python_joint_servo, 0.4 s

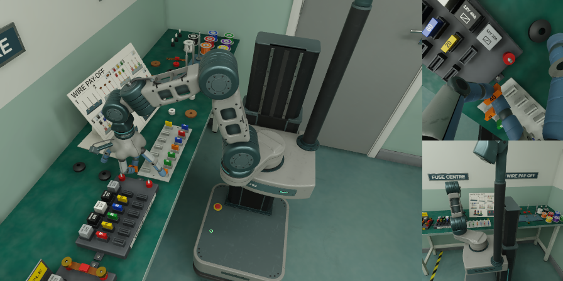R joints 29 48 11 111 4 59 100, 272 -419 107, -3 0 -100, -100 0 3, 1, tips 0 -10 155, 104 0 152, 0 10 156, -105 0 152. Torso joints 522. Base. Camera 839 -46 869, -70 -14 -70, -24 97 5
arm.servo_j([0.506, 0.832, 0.183, 1.931, 0.064, 1.034, 1.751])
arm.gripper.move(0.001)
arm.move_thumb(0.000, -0.010, 0.155)
arm.move_index(0.104, 0.000, 0.152)
arm.move_middle(0.000, 0.010, 0.156)
arm.move_ring(-0.105, 0.000, 0.152)
torso.move(0.522)
base.move(0.000, 0.000, 0.000)

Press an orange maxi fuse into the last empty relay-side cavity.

arm.servo_j([0.445, 0.747, 0.295, 1.826, 0.070, 1.034, 1.893])
arm.gripper.move(0.000)
arm.move_thumb(0.000, 0.013, 0.139)
arm.move_index(0.097, 0.000, 0.156)
arm.move_middle(0.000, -0.026, 0.127)
arm.move_ring(-0.098, 0.000, 0.155)
